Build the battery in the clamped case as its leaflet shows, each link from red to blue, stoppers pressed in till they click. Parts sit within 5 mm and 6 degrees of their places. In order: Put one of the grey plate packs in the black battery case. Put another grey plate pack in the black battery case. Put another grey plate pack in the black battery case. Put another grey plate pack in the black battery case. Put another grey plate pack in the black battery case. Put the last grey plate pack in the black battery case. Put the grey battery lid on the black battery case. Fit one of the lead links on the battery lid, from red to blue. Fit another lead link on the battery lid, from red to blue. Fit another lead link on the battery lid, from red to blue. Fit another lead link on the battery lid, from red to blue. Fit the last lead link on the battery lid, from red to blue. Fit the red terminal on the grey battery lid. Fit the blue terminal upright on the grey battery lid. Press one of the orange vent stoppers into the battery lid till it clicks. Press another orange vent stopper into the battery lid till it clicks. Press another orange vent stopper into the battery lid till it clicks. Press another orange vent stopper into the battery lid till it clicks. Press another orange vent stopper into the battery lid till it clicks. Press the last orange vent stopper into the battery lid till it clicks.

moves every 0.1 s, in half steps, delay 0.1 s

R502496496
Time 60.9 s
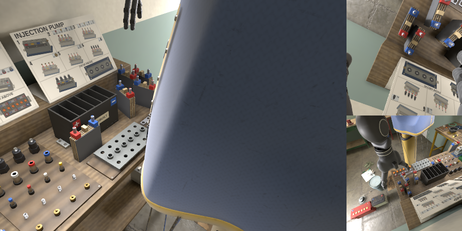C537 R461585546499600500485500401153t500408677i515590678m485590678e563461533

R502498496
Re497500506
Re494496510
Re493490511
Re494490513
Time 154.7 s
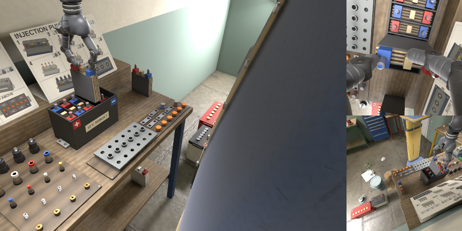C537 R421602461502600497409503542064t500451677i515513672m485562678e520483489

R501496496
R500494497
R500496497
R500496497
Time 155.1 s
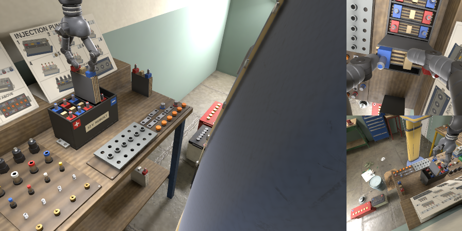C537 R421604461502600497409503542064t500451677i515513672m485562678e519483488

R500496497
R499496499
R500498497
R501498496
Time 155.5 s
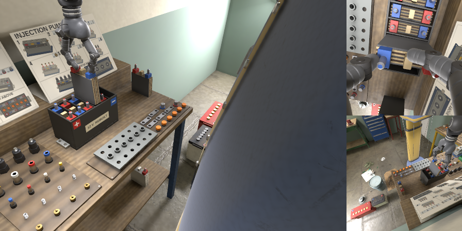C537 R421606462502600497409503542064t500451677i515513672m485562678e519484488

hold
R501490496501500501500
hold
hold
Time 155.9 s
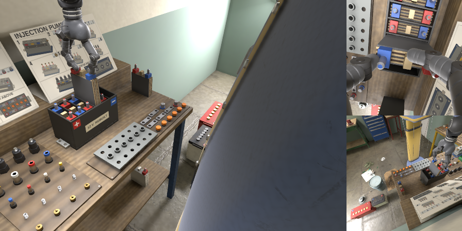C537 R421607461502600498409503542064t500451677i515513672m485562678e518485488

R503498497e491506498
R503508497e493508499
R503526497501500501500e490518499
R501540496503500503500e487528499
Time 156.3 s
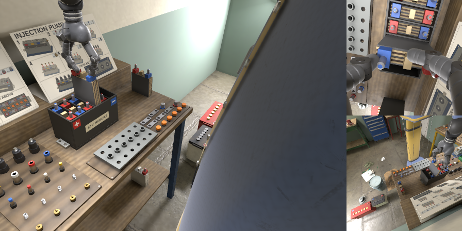C537 R421609461502600498409503542064t500451677i515513672m485562678e518486489

R504558496e484538499
R505568494503500503500e484540499
R504574496e484546499
R505578494503500503500e484552499
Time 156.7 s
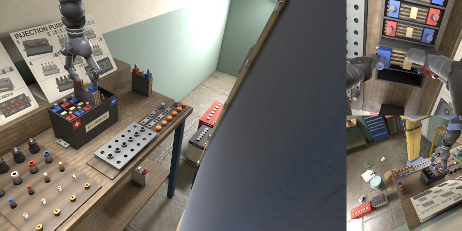C537 R422623461501600499409502542064t500451677i515513672m485561678e516492489

R504570496e487546499
R504554496502500504500e493534499
R504532498e496520499
R504514498
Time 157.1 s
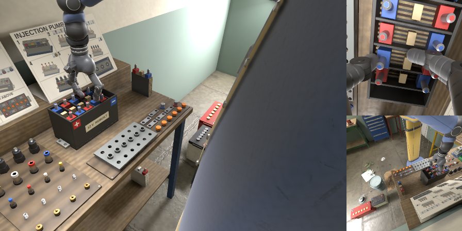C537 R422638460500600500409500542064t500451677i515513672m485561678e513500488

R503500497
R503498497
hold
hold
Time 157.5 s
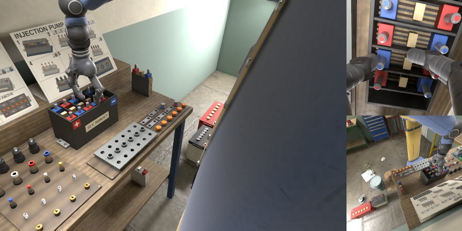C537 R422640460499600500409499542064t500451676i515513672m485561678e513501489

R500490497
hold
hold
hold
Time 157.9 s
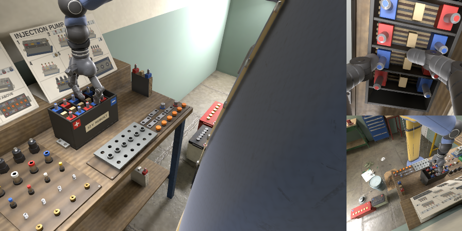C537 R422640460499600500409500542064t500451677i515513672m485561678e513501488

R501488496
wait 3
R503498497t500522496m500469498
R501500499t500506499m500491500
R503502500t500499500i500501500m500501500
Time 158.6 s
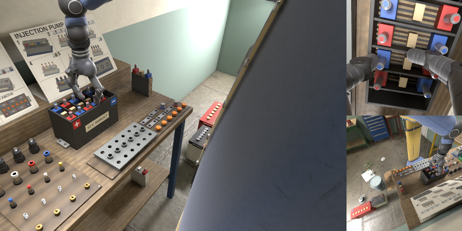C537 R422640460499600500409499542064t500451677i515513672m485561678e513502489

Rt500498500i500503500m500502500
Rt500497500i500504500m500503500
Rt500496500i500506501m500505500
Rt500487500i500527504m500515500
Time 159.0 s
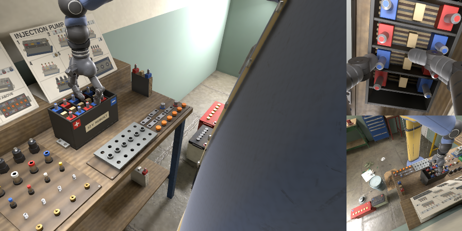C537 R422640460499600500409499542068t500448676i515515672m485562678e513502488

Rt500480500i500540506m500521500
R501502499i500539505m500525499
R500504500499500499500t500497500i500531502m500528497
Rt500504500i500530499m500529494
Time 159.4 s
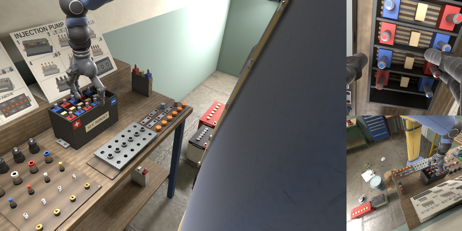C537 R423639460499600500409499542101t500430677i515542678m485565680e514502489

Rt500505500i500531497m500530493
R487506505i500532496m500531491
Ri500533495m500533490
Ri500535495m500534489
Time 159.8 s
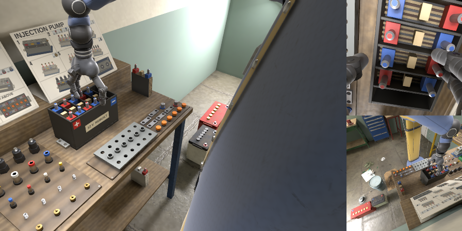C537 R424639460498600500409499541103t500434676i515550679m485569681e515502489

R486504503i500536494m500536488
R485498505i500538493m500537487
R483486504i500534493m500539486
R492470509i500496501m500543484
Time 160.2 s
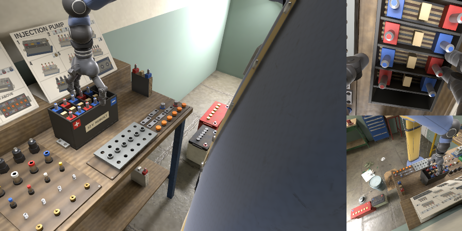C537 R424639460498600499409499541117t500434676i515579675m485568681e515502489

R504448528i500480505m500546483
R529438548i500478505m500506497e547468516
R554448571i500486502m500476508e565472521
R566462593m500470510e576482524
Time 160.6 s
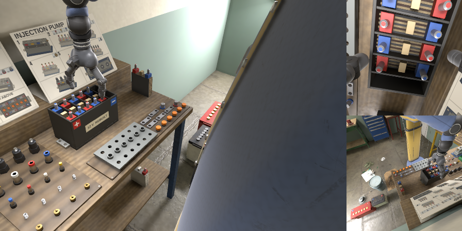C537 R424631466499600500409500542132t500435676i515571677m485607668e519497491

R568474606501500499500m500476506e579494523
R566480609m500485502e570496518
R564486608m500489501e567498516
R565492606m500492500e566506514
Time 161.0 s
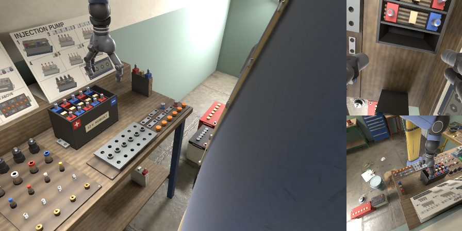C537 R438625487499600500409499542113t500434677i515565678m485574678e536494496

R565498606m500493500e557510512
R568508603e554530512
R567516605e550542511
R568524606e544534508
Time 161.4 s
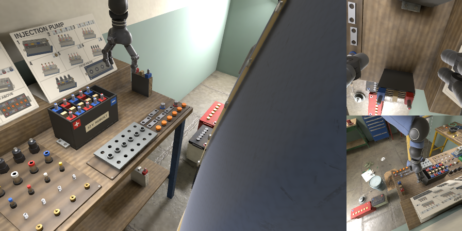C537 R451626510500600499409500542108t500435677i515565678m485565678e551496498

R568528606e531522504
R562524598e517516502
R549518577
R533510552
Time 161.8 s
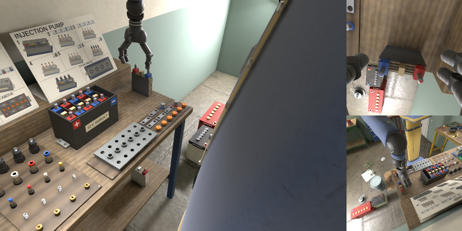C537 R465632532500600499409501542108t500435677i515564678m485564678e559501500

R518504525
hold
hold
R501498496
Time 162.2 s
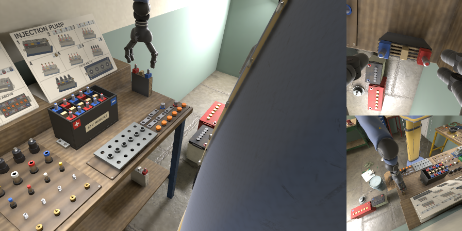C537 R469634540500600500409500542108t500435677i515564678m485564678e561502500

R501506496
R500516494e489524500
R500526494e489536500
R500534494
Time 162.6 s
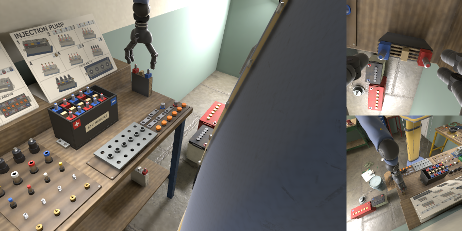C537 R469636540500600500409500542108t500435677i515564678m485564678e560504500

R503530494
R501518496
R501506496
hold
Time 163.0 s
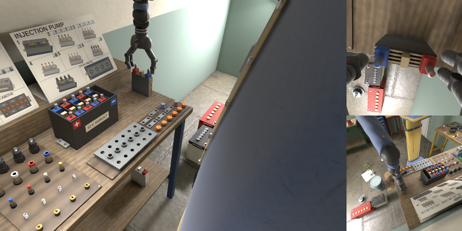C537 R469642539500600500409500542108t500435677i515564678m485564678e559508500

hold
hold
R501496499t500506500i500491500m500490500
Rt500510500i500487500m500487500
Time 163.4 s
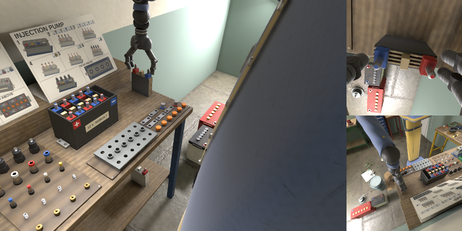C537 R469643539500600500409500542107t500435677i515564678m485564678e560508500

Rt500509500i500487500m500487500
Rt500507500i500487500m500500501
Rt500493500i500488500
Rt500493500i500488500
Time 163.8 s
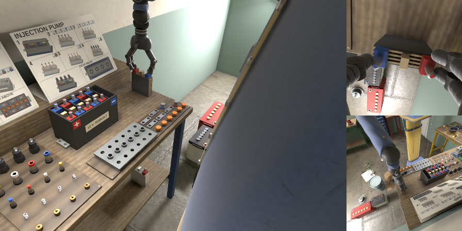C537 R469643539500600500409500542088t500443677i515548678m485558678e559508500

Rt500497500i500494501
Rt500515500i500494500m500490500
Rt500530497i500487497m500479498
Rt500536494i500480494m500472497
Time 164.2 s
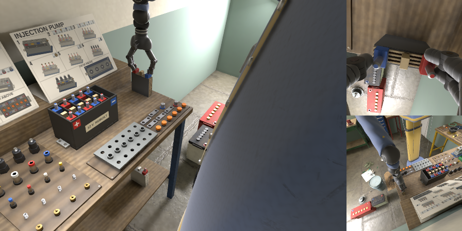C537 R469643539500600500409500542081t500444677i515538678m485557678e560508500

Rm500472497
Rt500535493i500485497m500463495
Rm500460494
Rt500534493m500459494
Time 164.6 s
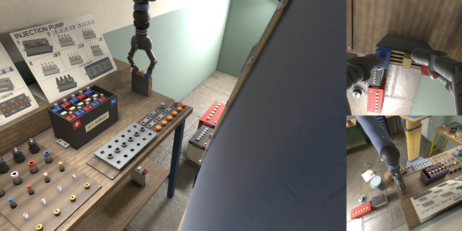C537 R470643539500600500409500542067t500450676i515517672m485560678e560508500

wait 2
R499494499
R499492499
R499484499
R497472497
R497450497
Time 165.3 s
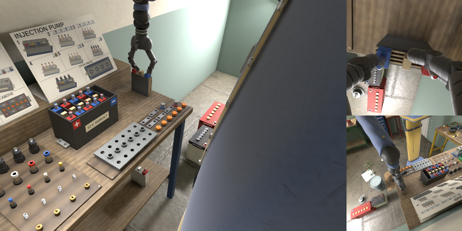C537 R470643539500600500409500542064t500451676i515513672m485561678e560508500

R498428496
R501416493501500499500t500523493i500498500m500476495
R495412487t500484506i500521506m500511505e499472499
R491428483e496472499
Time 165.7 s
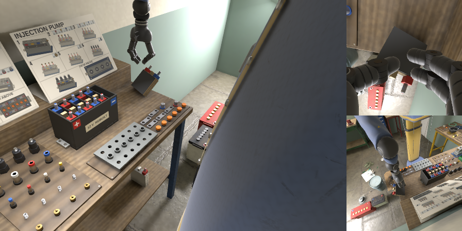C537 R469630539500600501409499542009t500485669i515513672m485519672e564504500

R492462488
hold
hold
hold
